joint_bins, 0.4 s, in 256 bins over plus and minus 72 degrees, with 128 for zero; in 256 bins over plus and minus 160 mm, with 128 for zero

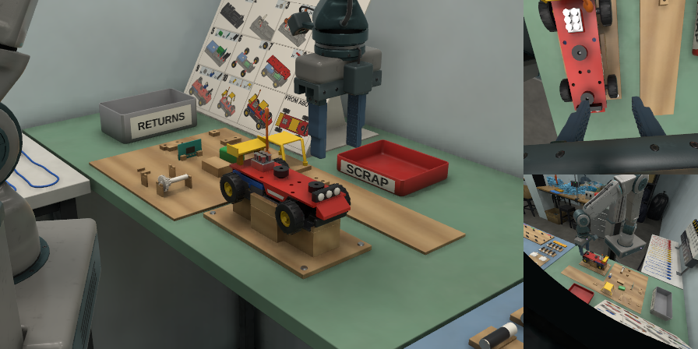R joints 51 23 -37 108 17 55 52, 130 -456 142, 0 0 -100, 53 -85 0, 54. Torso joints 432. Base. Camera -752 -260 476, 92 -10 -39, -11 -99 -1

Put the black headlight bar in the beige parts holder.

133 127 127 138 129 120 119 125 128 128 128 128
